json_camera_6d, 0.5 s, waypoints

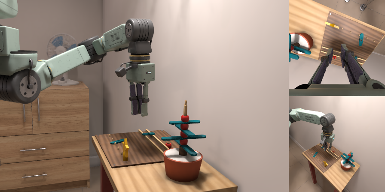R -11 43 908, 2 98 20, -61 -14 78, 23. Base. Camera 353, 3 -98 -18
{"arm": {"position": [-0.011, 0.043, 0.908], "rotation": [-0.792, 0.134, -0.596, -0.611, -0.143, 0.779], "gripper": 0.023}, "base": [0.000, 0.000, 0.000]}

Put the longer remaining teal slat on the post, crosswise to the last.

{"arm": {"position": [-0.097, 0.119, 1.021], "rotation": [-0.735, 0.105, -0.670, -0.678, -0.137, 0.722], "gripper": 0.023}, "base": [0.000, 0.000, 0.000]}
